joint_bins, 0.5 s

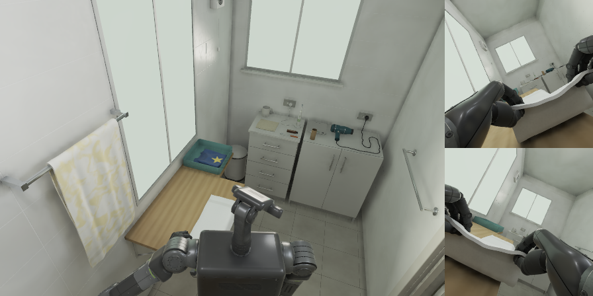R joints 7 1 -84 90 -78 -89 102, 302 95 78, 75 5 -65, 65 -23 73, 0, tips 16 47 122, 21 60 126, 4 57 124, -13 52 122, -28 55 109. L joints -24 51 -17 105 16 22 32, 355 240 79, 56 -51 -66, -64 23 -73, 0, tips 16 -46 122, 23 -57 126, 4 -53 124, -12 -50 122, -27 -52 109. Torso joints 390. Base. Camera -565 79 1356, 82 -1 -58, 1 -100 3

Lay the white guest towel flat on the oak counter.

135 120 98 105 141 103 149 0 128 128 128 128 128 128 128 128 128 128 128 128 128 128 128 111 122 132 115 119 148 128 0 128 128 128 128 128 128 128 128 128 128 128 128 128 128 128 128 128 128 128
